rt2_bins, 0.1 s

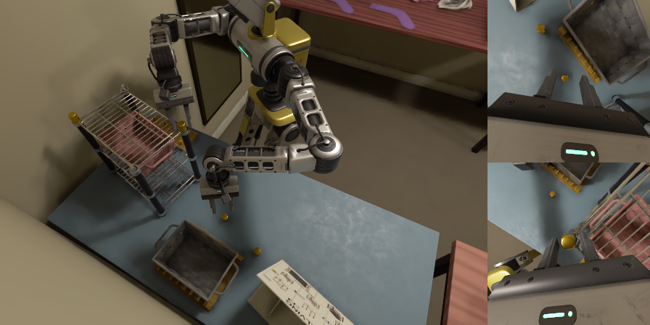R 425 168 340, 7 35 -93, 98 -19 1, 40. L 411 424 184, 10 24 -96, 93 -36 0, 44. Base. Camera 505 795 986, -24 -51 -82, -89 45 -2

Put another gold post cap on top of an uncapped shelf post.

0 128 127 131 128 128 128 163 127 130 126 128 128 128 152 128 128 128
